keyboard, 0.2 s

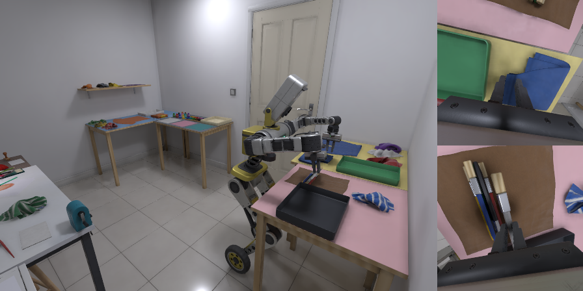R 572 583 1140, 14 98 -12, 75 -19 -64, 12. L 766 547 1388, 0 100 0, -76 0 65, 21. Base. Camera 1429, -1 34 94, 100 2 0

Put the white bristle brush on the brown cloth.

R> a1 f5 w32 x3
